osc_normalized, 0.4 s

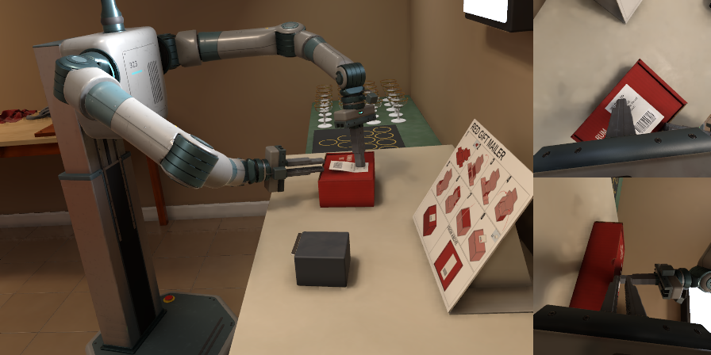R 621 61 106, 80 59 -13, 14 2 99, 14. L 736 102 99, 8 -11 -99, -57 -82 5, 0. Base. Camera 949 -1344 632, -31 88 -36, 95 29 -11

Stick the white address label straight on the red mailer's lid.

[-0.173, -0.132, 0.162, 0.000, 0.000, 0.000, 0.78, -0.177, -0.021, 0.124, 0.000, 0.000, 0.000, 1.00, 0.000, 0.000, 0.000]
